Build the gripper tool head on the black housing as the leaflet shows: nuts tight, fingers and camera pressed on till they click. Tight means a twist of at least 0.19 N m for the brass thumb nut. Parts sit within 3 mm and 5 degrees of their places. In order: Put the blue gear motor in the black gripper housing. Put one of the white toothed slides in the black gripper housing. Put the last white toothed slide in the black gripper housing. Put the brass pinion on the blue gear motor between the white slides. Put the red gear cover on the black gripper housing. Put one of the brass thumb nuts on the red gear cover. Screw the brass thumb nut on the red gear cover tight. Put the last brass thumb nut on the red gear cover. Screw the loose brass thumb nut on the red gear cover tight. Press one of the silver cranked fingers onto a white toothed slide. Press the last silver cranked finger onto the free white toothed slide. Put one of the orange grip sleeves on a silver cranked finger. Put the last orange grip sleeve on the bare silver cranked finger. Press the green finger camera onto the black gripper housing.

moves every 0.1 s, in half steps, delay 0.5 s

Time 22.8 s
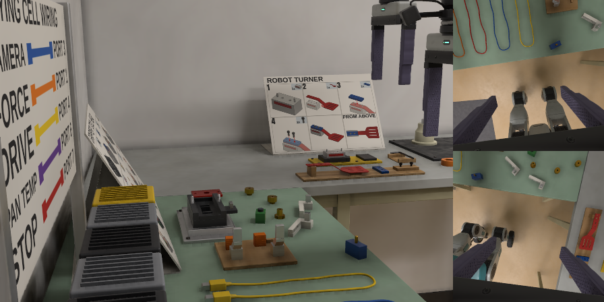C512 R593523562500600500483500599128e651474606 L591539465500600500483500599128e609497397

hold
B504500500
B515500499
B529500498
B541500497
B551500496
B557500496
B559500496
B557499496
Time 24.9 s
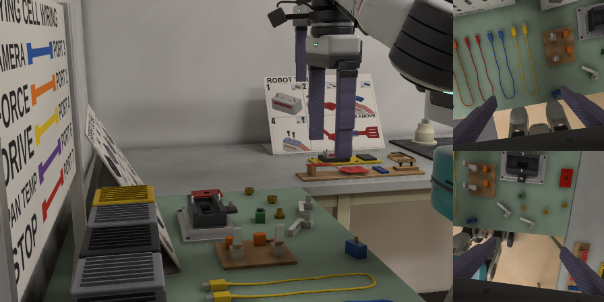C512 R545523557500600500487500599128e605474599 L539539461500600500487500599128e555497392

hold
hold
hold
hold
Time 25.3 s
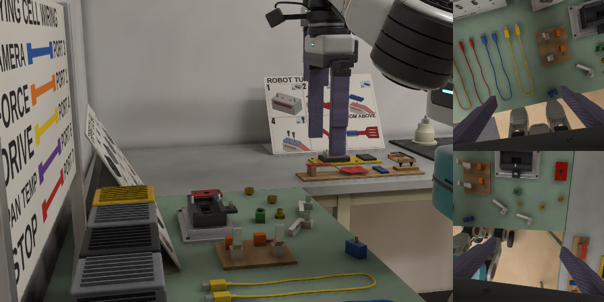C512 R550523562500600500492500600128e611474601 L539539465500600500492500600128e551497396

hold
R503500501498504501500
R505498502498508501500
R507498502496508501500
R507498502494510500500
R510500503494514500500
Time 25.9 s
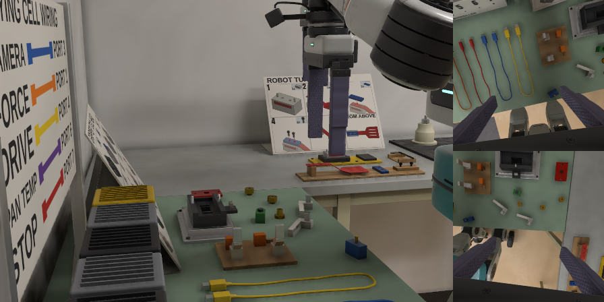C512 R549523562500600500492500600128e611474600 L539540465500600500492500600128e551497396

R511498502494518500500e517510506
R513498501492520501500e522512507
R515498501489520500500e521520509
R515498501489522500500
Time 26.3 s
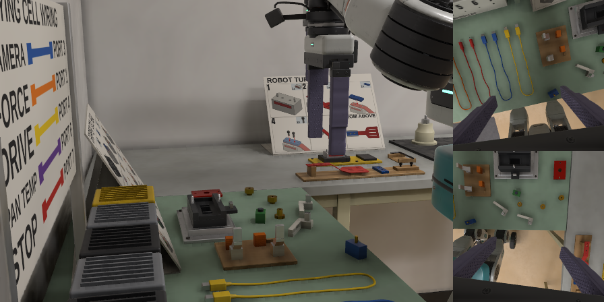C512 R550523562499600498496502600128e612476601 L539539465500600500492500600128e551497396

R515498499487524499500
R518500496487524499500
R518500496486524497500
R517500494483524496500
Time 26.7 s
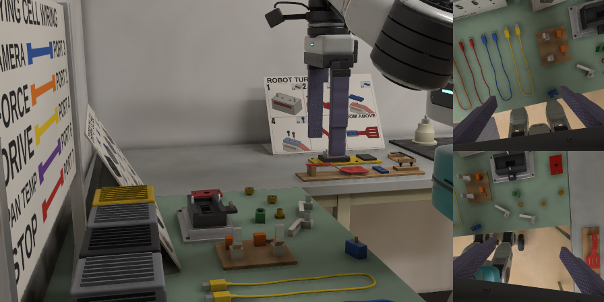C512 R553522562498600493509508599128e616479603 L539539465500600500492500600128e551497396

R517500489483526496500e509538514
R518500485485526493500e505538513
R517500483482524492500e500538511
R516500481482522492500e495542510
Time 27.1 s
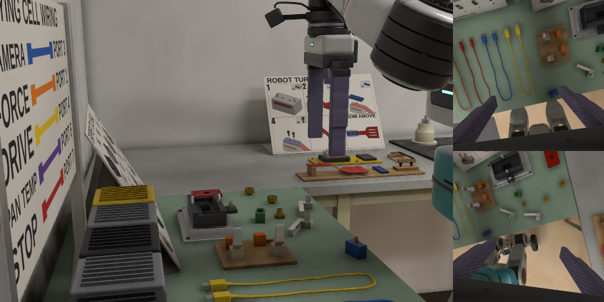C512 R556522562496598483527517595128e619486606 L539539465500600500492500600128e551498396

R516498479484520491500e491540510
R516498475485520489500e485542510
R515496473485518489500e481536507
R515494473486516486500e477534507
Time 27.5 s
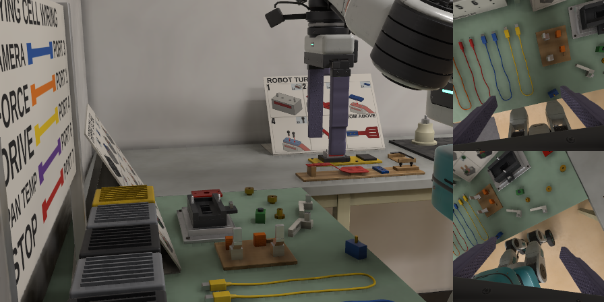C512 R560522559495595470548529583128e622494609 L539539465500600500492500600128e551497396

R517494472488516485500e470532505
R517494470492514486500e465528505
R518490470494514485500e461522504
R519490471496512484500e463516503
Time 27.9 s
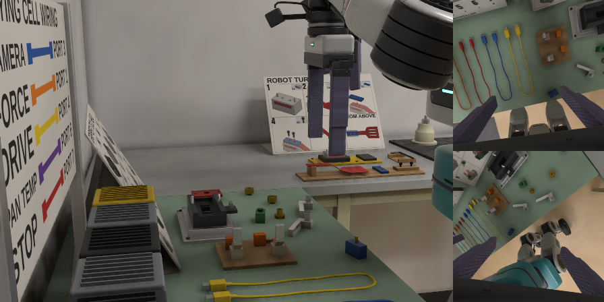C512 R564521554496591459563535570128e620503611 L539539465500600500492500600128e551497396

R520490473498512484500e463508499
R521490475503512484500
R521490477505512485500
R520490480508512486500e466492494
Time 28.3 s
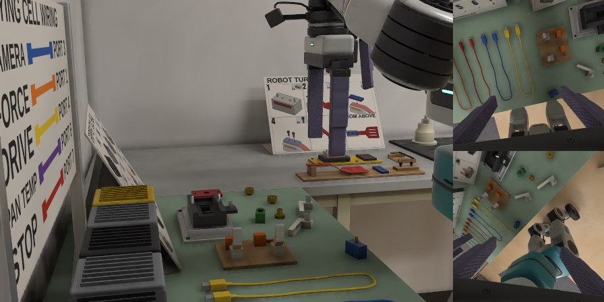C512 R567520548499588453573533560128e615510612 L539540465500600500492500600128e551497396

R519500476513504489500e459478492 Le501496497
R493524464521482499500e431472481
R460544455524462508500e406472471
R445554450521452511500
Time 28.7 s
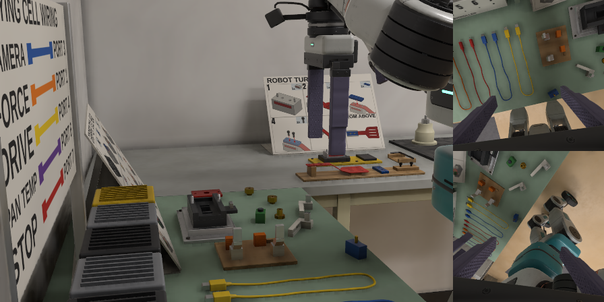C512 R572518542506588452583523552128e606512612 L539540465500600500492500600128e551498396

R451556448516448513500
R457556448514446514500
R462556446511448513500
R470556443511450511500e428496446
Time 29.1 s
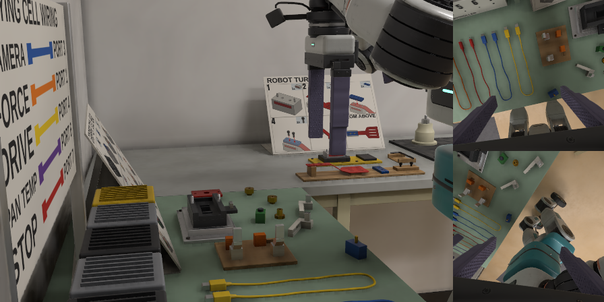C512 R573520535511593465580512558128e594508610 L539540465500600500492500600128e551497396

R477554445509450512500e436498445
R484550446507450512500e441508445
R489548449504452511500
R494544449504456509500
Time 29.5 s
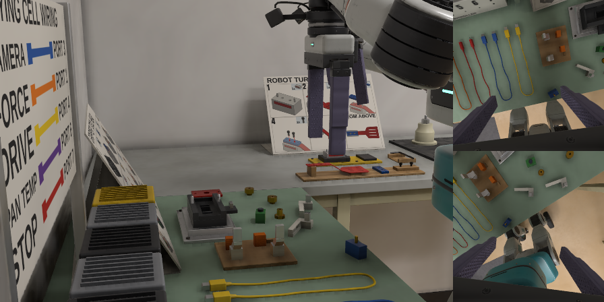C512 R562533524513598483550509586128e573505600 L539539465500600500492500600128e551497396

R496540450503460507500
R499538453501462508500
R503534458500464506500
R507530461500468506500
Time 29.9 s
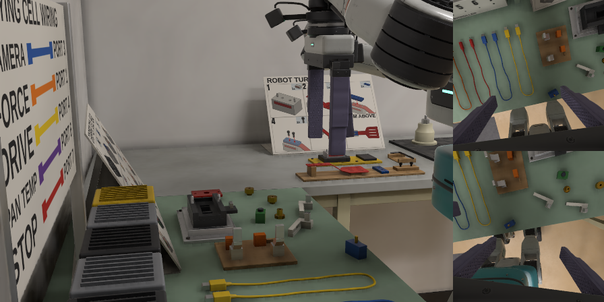C512 R558544512510599494513504599128e557505587 L539540465500600500492500600128e551497396

R508526465500472504500
R508520469500476504500
R506518476500480504500
R506514481499484503500
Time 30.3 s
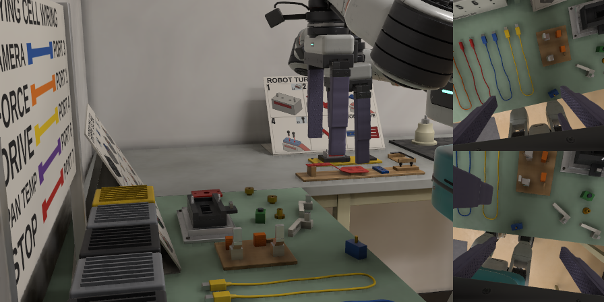C512 R557552502505600499485502599128e548508574 L539540465500600500492500600128e551497396

R505510485498488501500
R503506490499492503500
hold
R501500497500498500500
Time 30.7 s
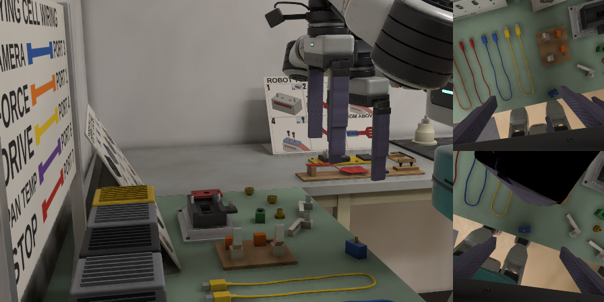C512 R559559494501600500462500592128e543510565 L539539465500600500492500600128e551497396

R500500500
hold
hold
R500522500500500500460e502502506 L502506482500498500500e507494480
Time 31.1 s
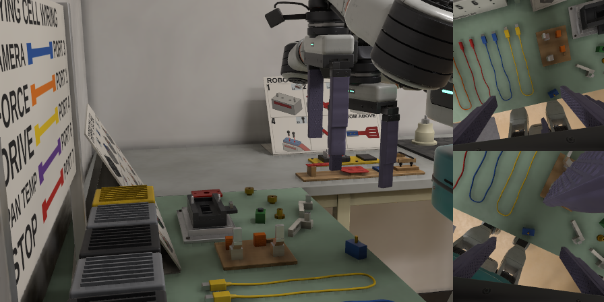C512 R560561491500600500454500589128e541511562 L539540465500600500492500600128e551497396

R500550500500500500460e504506509 L504512460500496500500e519482454
R499582498500502500460e502530510 L504520430500494500500e534476425
R500602500e503552507 L506526408500492500500e549478404
R502590499498500501460 L509532394500490500500e556498398
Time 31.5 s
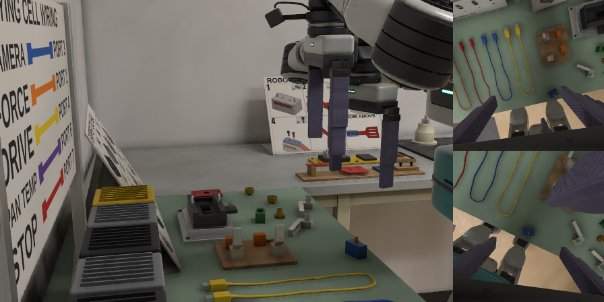C512 R560561491500600500454500589128e541511561 L539540465500600500492500600128e551497396

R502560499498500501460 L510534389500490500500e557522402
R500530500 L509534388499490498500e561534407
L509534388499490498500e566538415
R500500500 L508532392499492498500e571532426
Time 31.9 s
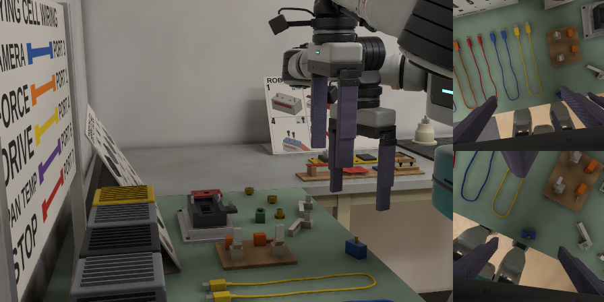C512 R560575491500600500454500589109e542514563 L540543454499600500488500599128e555494386

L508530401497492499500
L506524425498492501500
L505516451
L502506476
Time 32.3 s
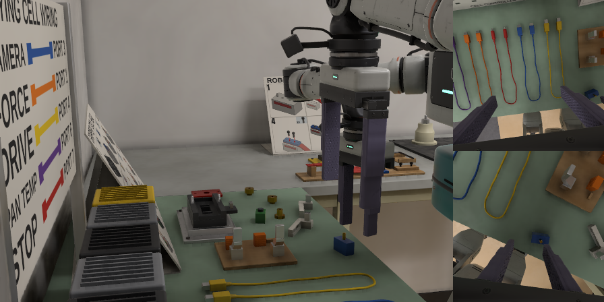C512 R560586491500600500454500589058e542522564 L542551429500600501481499598128e568497364

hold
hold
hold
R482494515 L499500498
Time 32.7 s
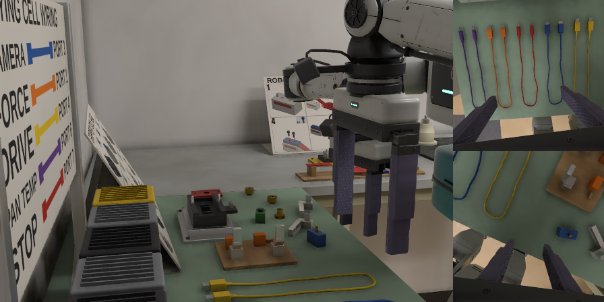C512 R560586491500600500454500589058e542522564 L543557410500600501475499597128e583504349

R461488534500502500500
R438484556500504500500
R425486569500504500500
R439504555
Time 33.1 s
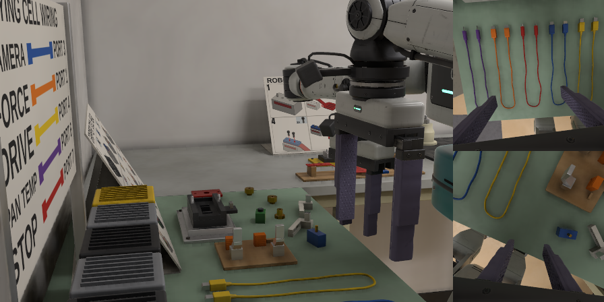C512 R560586491500600500454500589058e542522564 L543557409500600500475500597128e586505348

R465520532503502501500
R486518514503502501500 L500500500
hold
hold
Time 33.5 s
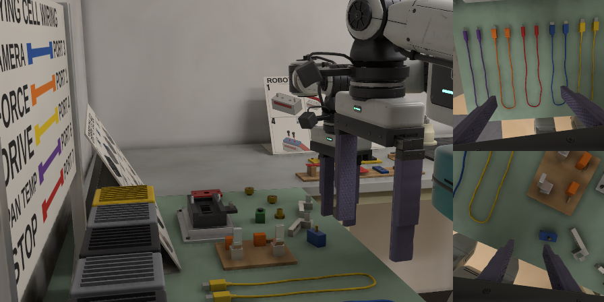C512 R549583500500600499456501590058e546521573 L543557408500600500475500597128e586505348

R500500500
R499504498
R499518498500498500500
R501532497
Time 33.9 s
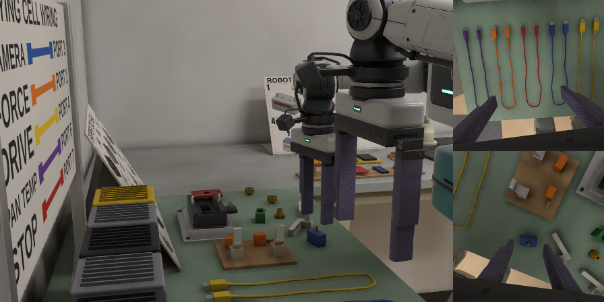C512 R543586506500600500457500590058e552521581 L543557408500600500475500597128e586505348

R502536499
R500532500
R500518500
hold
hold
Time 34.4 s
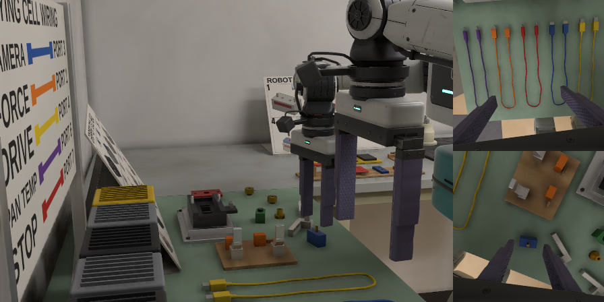C512 R543587506500600500457500590058e551522580 L543557408500600500475500597128e586505348

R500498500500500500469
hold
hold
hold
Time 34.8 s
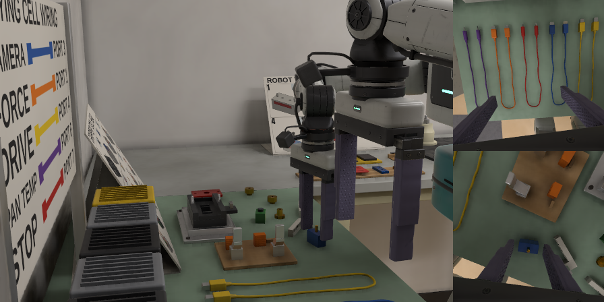C512 R543594506500600500457500590058e552526580 L543557408500600500475500597128e586505348

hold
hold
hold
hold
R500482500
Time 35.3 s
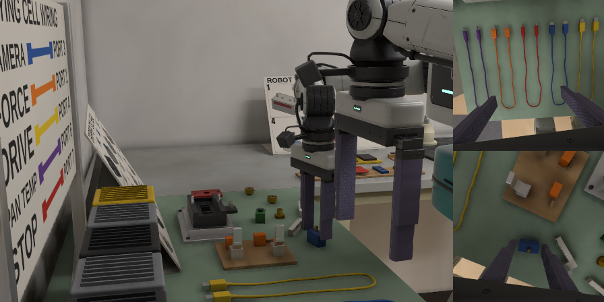C512 R543594506500600500457500590042e552526580 L543557408500600500475500597128e586505348

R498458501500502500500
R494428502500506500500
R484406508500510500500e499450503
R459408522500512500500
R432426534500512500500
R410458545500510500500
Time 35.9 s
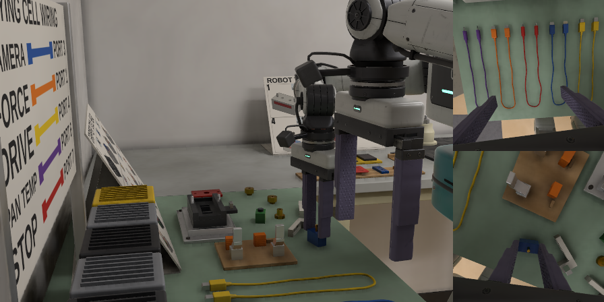C512 R543592506500600500457500590039e552525580 L543557408500600500475500597128e586505348

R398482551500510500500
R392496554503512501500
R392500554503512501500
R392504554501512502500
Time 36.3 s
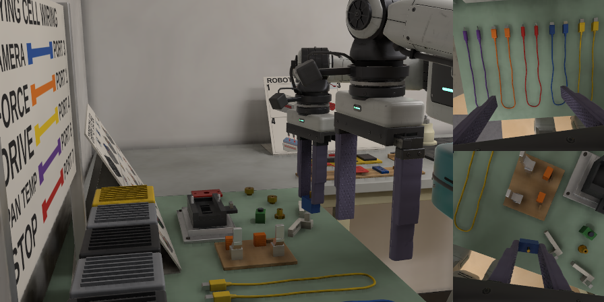C512 R538574508500600500463500593039e552516582 L543557408500600500475500597128e586505348

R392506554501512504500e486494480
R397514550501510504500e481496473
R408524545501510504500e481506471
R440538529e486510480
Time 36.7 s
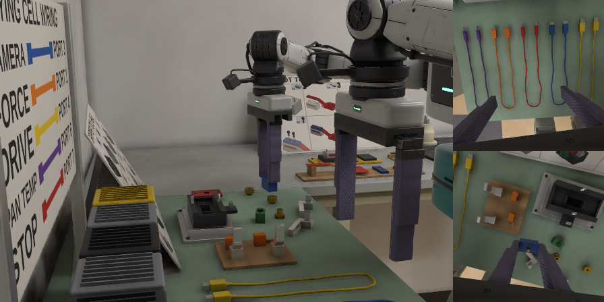C512 R520568517501600499470501595039e553514583 L543557408500600500475500597128e586505348

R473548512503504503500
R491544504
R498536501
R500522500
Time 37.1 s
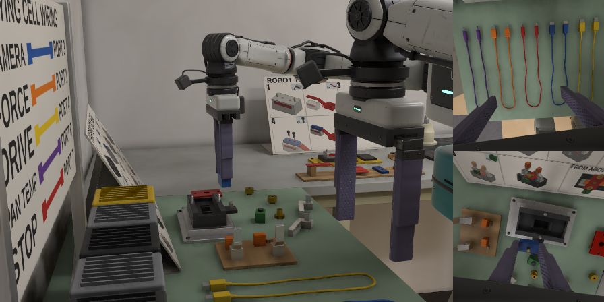C512 R496569529501600499478501598039e550514578 L543557408500600500475500597128e586505348

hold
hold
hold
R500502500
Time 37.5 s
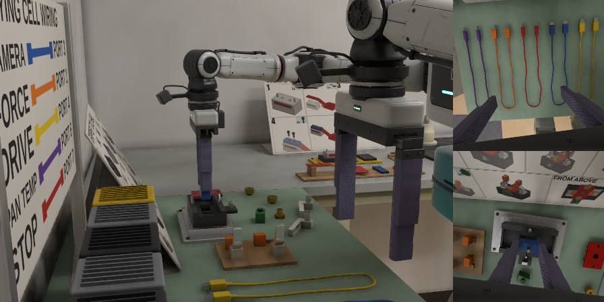C512 R485577534500600500483500599039e548517575 L543557408500600500475500597128e586505348

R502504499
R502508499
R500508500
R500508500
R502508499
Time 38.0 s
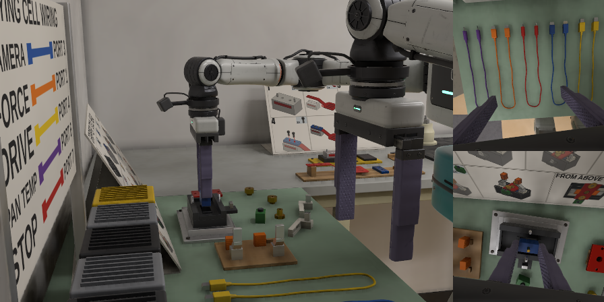C512 R485581534500600500483499599039e548518576 L543557408500600500475500597128e586505348

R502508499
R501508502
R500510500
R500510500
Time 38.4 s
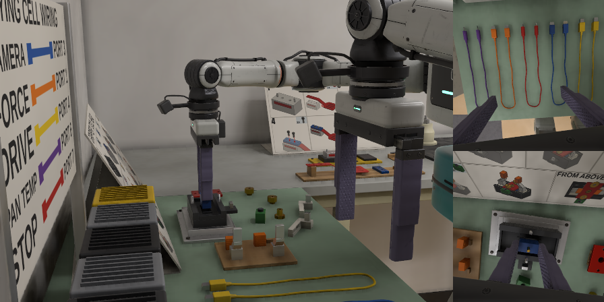C512 R486582534500600501483499599039e548519576 L543557408500600500475500597128e586505348

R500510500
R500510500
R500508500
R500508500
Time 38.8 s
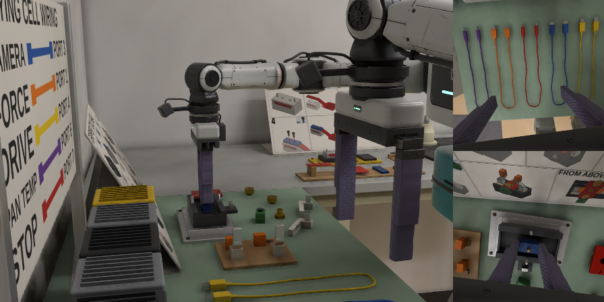C512 R486584534500600501483499599039e548519576 L543557408500600500475500597128e586505348

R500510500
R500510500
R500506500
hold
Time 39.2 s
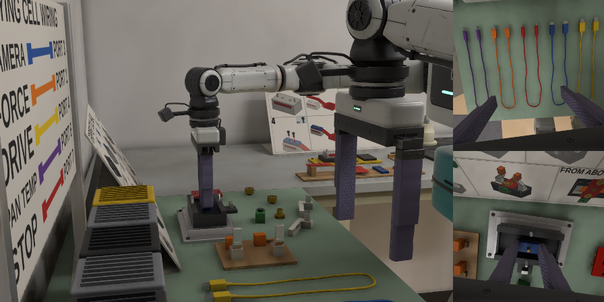C512 R486587534500600500483499599039e548520576 L543557408500600500475500597128e586505348

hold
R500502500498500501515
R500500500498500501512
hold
